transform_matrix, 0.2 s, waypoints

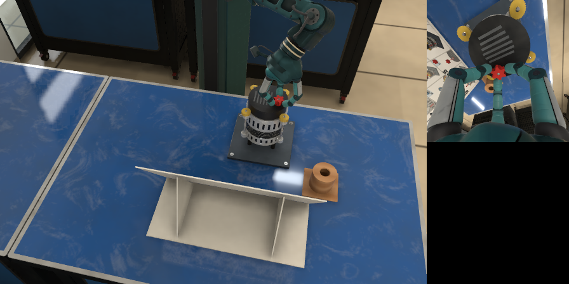R 56 558 212, 0 0 -100, -98 18 0, 27, tips 0 -22 151, 21 12 152, -17 10 152. Base. Camera 614 1116 981, -33 -53 -78, -84 54 -1
matrix: -0.183 -0.983 -0.004 0.056 -0.983 0.183 0.003 0.558 -0.002 0.005 -1.000 0.212; gripper: 0.027; thumb: 0.000 -0.022 0.151; index: 0.021 0.012 0.152; middle: -0.017 0.010 0.152
base: 0.000 0.000 0.000

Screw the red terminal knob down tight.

matrix: 0.017 -1.000 -0.005 0.056 -1.000 -0.017 0.002 0.558 -0.002 0.005 -1.000 0.213; index: 0.020 0.012 0.151
